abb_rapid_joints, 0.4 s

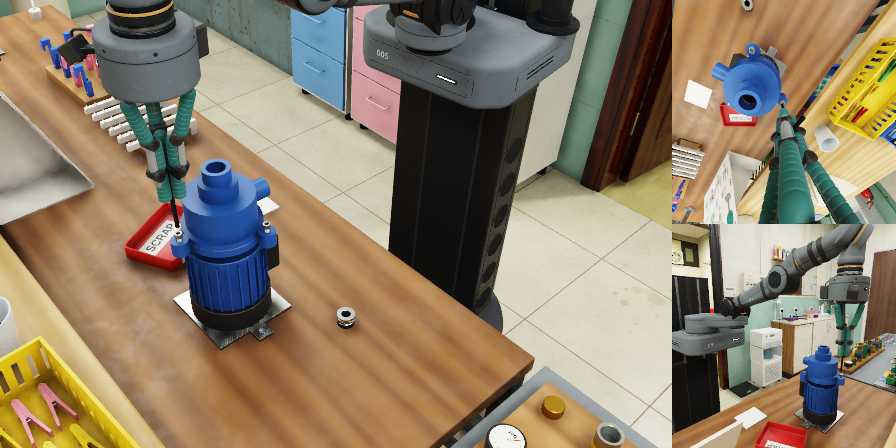R joints -33 36 61 13 -49 133 153, 677 67 237, 1 0 -100, 41 91 1, 4. Torso joints 751. Base. Camera 1048 639 732, -58 -50 -64, -66 75 1
MoveAbsJ [-33.4,35.7,61.4,13.0,-48.9,133.2,152.8], vmax, fine, tool0;
g_MoveTo 3.6;
Set_torso [751.5];
Set_base [0.0,0.0,0.0];

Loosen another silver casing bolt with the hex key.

MoveAbsJ [-34.1,36.3,61.1,14.6,-47.5,130.8,153.8], vmax, fine, tool0;
g_MoveTo 0.0;
Set_base [0.0,-0.1,0.0];
